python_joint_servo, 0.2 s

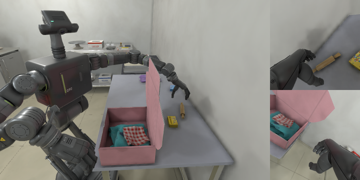R joints 35 68 -16 122 76 -77 10, 419 -297 187, 0 1 -100, 87 49 1, 39, tips 15 20 124, 21 73 125, 4 74 125, -12 74 121, -27 76 109. L joints 91 61 -96 77 69 -52 39, 599 446 112, -1 0 -100, -97 -24 1, 80, tips 15 1 125, 21 -94 125, 4 -94 126, -12 -95 122, -28 -96 107. Torso joints 280. Base. Camera 730 -493 635, -41 79 -46, 89 46 0
right.servo_j([0.604, 1.186, -0.282, 2.136, 1.332, -1.351, 0.169])
right.gripper.move(0.039)
right.move_thumb(0.015, 0.020, 0.124)
right.move_index(0.021, 0.073, 0.125)
right.move_middle(0.004, 0.074, 0.125)
right.move_ring(-0.012, 0.074, 0.121)
right.move_little(-0.027, 0.076, 0.109)
left.servo_j([1.582, 1.065, -1.670, 1.344, 1.198, -0.900, 0.676])
left.gripper.move(0.080)
left.move_thumb(0.015, 0.001, 0.125)
left.move_index(0.021, -0.094, 0.125)
left.move_middle(0.004, -0.094, 0.126)
left.move_ring(-0.012, -0.095, 0.122)
left.move_little(-0.028, -0.096, 0.107)
torso.move(0.280)
base.move(0.000, 0.000, 0.000)

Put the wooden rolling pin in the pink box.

right.servo_j([0.602, 1.186, -0.282, 2.135, 1.332, -1.349, 0.169])
right.gripper.move(0.038)
right.move_ring(-0.012, 0.074, 0.122)
left.servo_j([1.546, 0.956, -1.682, 1.178, 1.227, -0.836, 0.633])
left.move_thumb(0.015, 0.000, 0.125)
left.move_little(-0.027, -0.095, 0.106)
